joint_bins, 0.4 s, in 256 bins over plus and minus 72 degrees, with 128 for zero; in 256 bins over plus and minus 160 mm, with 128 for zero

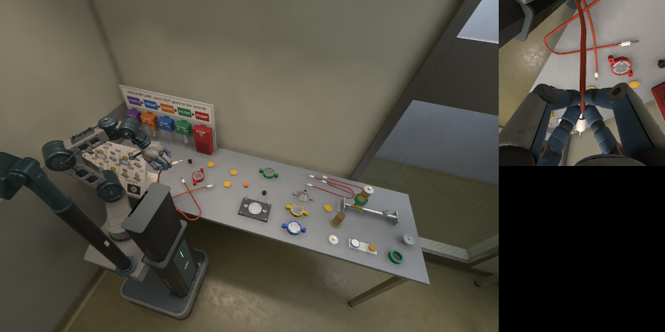R joints 44 83 -26 113 36 68 -64, -69 -279 314, -38 -14 -91, -11 -97 20, 10, tips 0 -13 157, 15 0 157, 0 15 156, -14 0 156. Torso joints 593. Base. Camera -623 354 1183, 13 -65 -75, -96 -27 6

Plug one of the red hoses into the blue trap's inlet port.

123 117 94 133 120 131 129 0 128 128 128 128 128 128 128 128 128 128 128 128 128 128 128 128
